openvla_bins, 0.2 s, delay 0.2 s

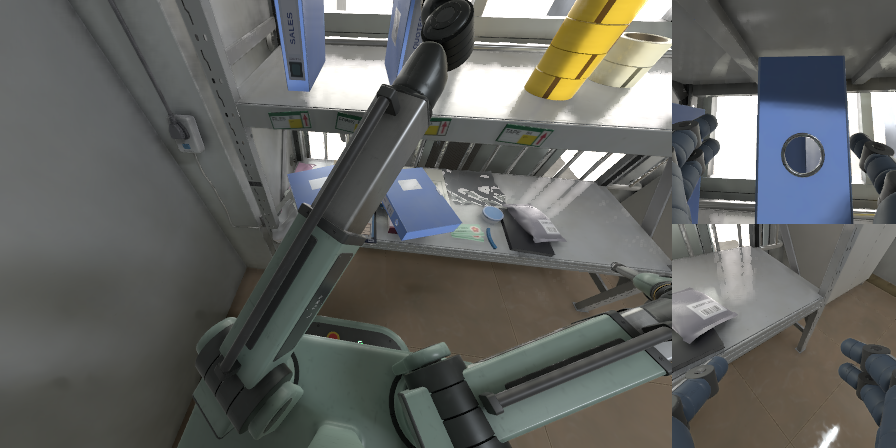R 774 137 554, 69 -4 73, 66 46 -60, 96, tips 0 -57 146, 12 56 147, -12 55 147. L 157 -493 363, 1 -98 22, 100 2 4, 112, tips 0 65 146, 12 -64 147, -12 -64 147. Camera 741, 0 -62 -79

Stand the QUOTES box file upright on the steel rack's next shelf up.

128 128 128 128 128 128 194 128 128 128 128 128 128 128 128 128 129 155 121 128 129 130 226 128 128 128 128 128 128 128 128 128
